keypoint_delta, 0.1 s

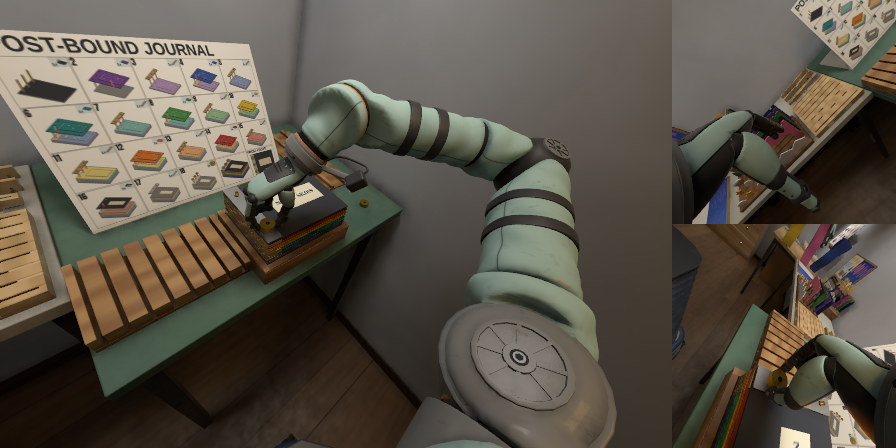R -47 296 279, 0 100 0, -91 0 -41, 10, tips 13 23 104, 13 55 105, 6 37 53. L -386 178 -73, 0 100 0, 68 0 -73, 81, tips 13 10 103, 18 -89 104, 3 -90 105. Base. Head -44 32. Camera 411, 16 69 71, 98 -22 0

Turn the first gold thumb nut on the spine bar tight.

R500500500504500503496500498t500499500i500501500m500500500 L500500500 B500500500
